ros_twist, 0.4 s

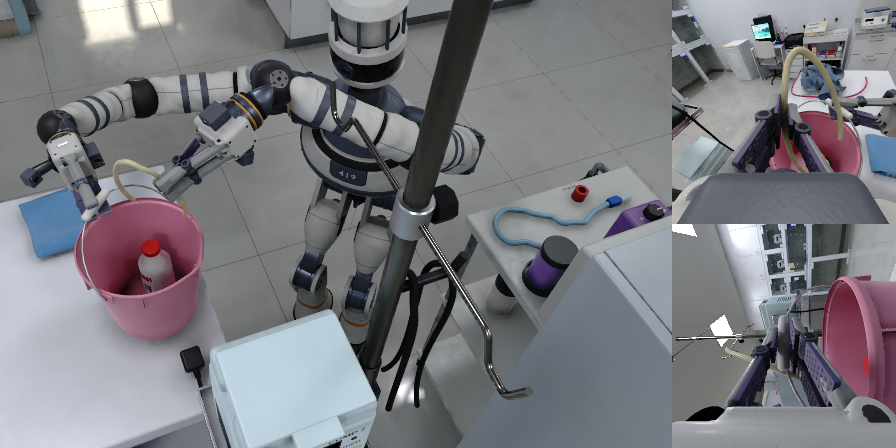R 572 -283 1170, 61 78 13, -1 17 -99, 14. L 538 -154 1251, 89 -35 -28, -40 -90 -16, 6. Camera 1047 254 1966, -60 -16 -78, -37 93 8

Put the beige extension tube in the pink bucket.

right_twist: {linear: {x: 0.000, y: 0.000, z: 0.000}, angular: {x: 0.00, y: 0.00, z: 0.00}}
right_gripper: {position: 0.000}
left_twist: {linear: {x: 0.022, y: -0.043, z: -0.209}, angular: {x: 0.13, y: 0.34, z: -0.20}}
left_gripper: {position: 0.000}
